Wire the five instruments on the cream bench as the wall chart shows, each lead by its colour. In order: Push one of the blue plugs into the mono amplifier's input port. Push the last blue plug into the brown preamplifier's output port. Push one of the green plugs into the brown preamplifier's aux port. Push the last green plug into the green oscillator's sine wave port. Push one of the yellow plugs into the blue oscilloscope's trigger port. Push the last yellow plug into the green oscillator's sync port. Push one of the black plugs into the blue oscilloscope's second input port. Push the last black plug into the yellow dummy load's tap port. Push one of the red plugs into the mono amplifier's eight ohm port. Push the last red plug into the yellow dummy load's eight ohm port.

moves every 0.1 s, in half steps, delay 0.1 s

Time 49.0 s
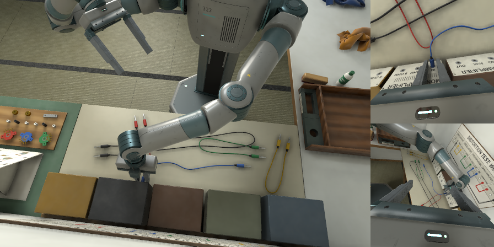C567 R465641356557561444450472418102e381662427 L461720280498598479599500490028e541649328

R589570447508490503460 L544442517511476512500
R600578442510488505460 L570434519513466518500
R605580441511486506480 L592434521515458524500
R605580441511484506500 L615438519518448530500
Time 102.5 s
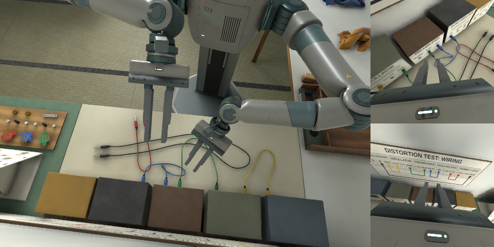C567 R483624286491558419401500511028e420594389 L500704291450575457429493571028e616634314

L362500546492568512500e435514490
L362502546491564514500e428514491
L363504547490560516500e417516493
L363506547490556519500e411518495
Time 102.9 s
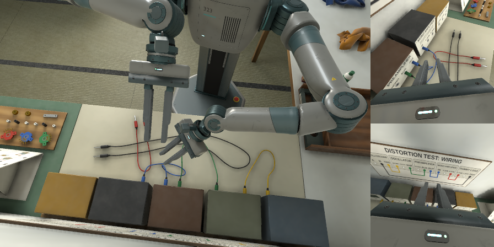C567 R483624286491558419401500511028e420594389 L475705299431569478464494593028e603636313

L366510550489548520500e402526497
L365512552489540520500e398532501
L366516553491526521500e398558504
L366520553493512519500e400592507
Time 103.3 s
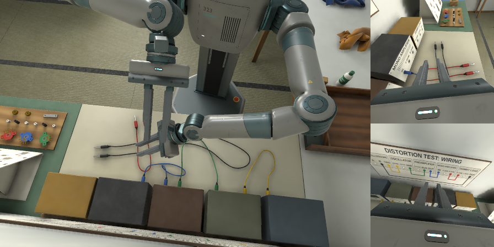C567 R483624286491558419401500511028e420594389 L450707308420559493489497599028e585641313

L367528552493504517500e402612516
L373532546493500517500e395612525
L394536537e409590529
L422536526497496508500e429568528
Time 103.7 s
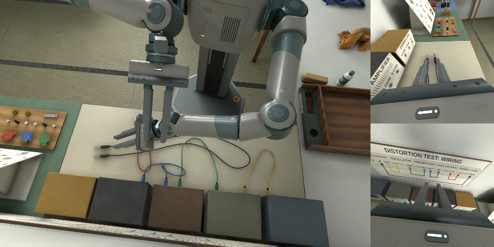C567 R483624286491558419401500511028e420593389 L427713317415552494492499600028e567658316

L451532514e455546521
L473524505e468530515
L490514501e485514507
Le493508504
